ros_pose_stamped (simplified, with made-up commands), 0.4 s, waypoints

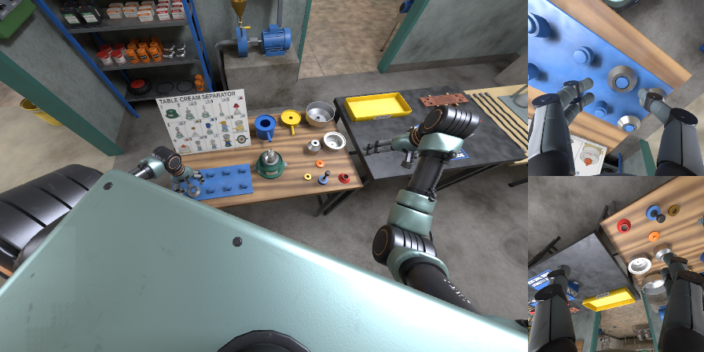R 607 -261 307, 27 3 -96, -9 100 0, 126, tips 0 -75 146, 12 74 147, -12 74 147. L 297 460 89, 1 -1 -100, -87 50 -1, 62, tips 0 40 146, 12 -39 147, -12 -39 147. Base. Camera 111 25 843, 42 17 -89, 37 -93 0
right_pose: {position: {x: 0.6073, y: -0.2611, z: 0.3068}, orientation: {x: -0.046, y: 0.990, z: 0.008, w: 0.136}}
right_gripper: {position: 0.1261}
right_thumb: {thumb_x: 0.0000, thumb_y: -0.0749, thumb_z: 0.1456}
right_index: {index_x: 0.0115, index_y: 0.0737, index_z: 0.1467}
right_middle: {middle_x: -0.0115, middle_y: 0.0737, middle_z: 0.1467}
left_pose: {position: {x: 0.2973, y: 0.4596, z: 0.0888}, orientation: {x: 0.499, y: -0.866, z: 0.006, w: 0.000}}
left_gripper: {position: 0.0625}
left_thumb: {thumb_x: 0.0000, thumb_y: 0.0403, thumb_z: 0.1457}
left_index: {index_x: 0.0115, index_y: -0.0393, index_z: 0.1466}
left_middle: {middle_x: -0.0115, middle_y: -0.0392, middle_z: 0.1466}
base: {forward: 0.0000, left: 0.0000, turn_left: 0.000}

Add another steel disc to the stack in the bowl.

right_pose: {position: {x: 0.6074, y: -0.2612, z: 0.3067}, orientation: {x: -0.046, y: 0.990, z: 0.008, w: 0.136}}
right_middle: {middle_x: -0.0115, middle_y: 0.0736, middle_z: 0.1468}
left_pose: {position: {x: 0.2874, y: 0.4691, z: 0.0663}, orientation: {x: 0.499, y: -0.866, z: 0.007, w: -0.004}}
left_thumb: {thumb_x: 0.0000, thumb_y: 0.0405, thumb_z: 0.1457}
left_index: {index_x: 0.0115, index_y: -0.0392, index_z: 0.1466}
left_middle: {middle_x: -0.0115, middle_y: -0.0390, middle_z: 0.1467}
base: {forward: -0.0001, left: 0.0001, turn_left: 0.000}
